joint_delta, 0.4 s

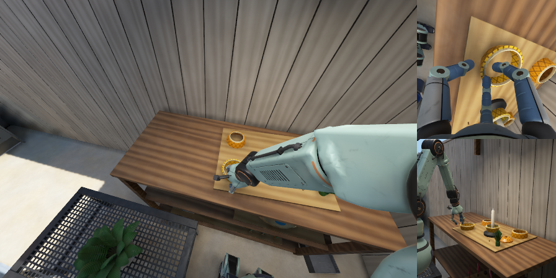R joints -34 13 134 -33 9 66, 341 233 83, 28 16 -95, 96 -4 28, 34, tips 0 -34 147, 18 11 149, -17 10 149. Torso joints 285. Base. Camera 44 238 672, 61 24 -76, 37 -93 0

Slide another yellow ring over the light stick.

R500500500500500500488t500500500i492495498m508496498 B500500500
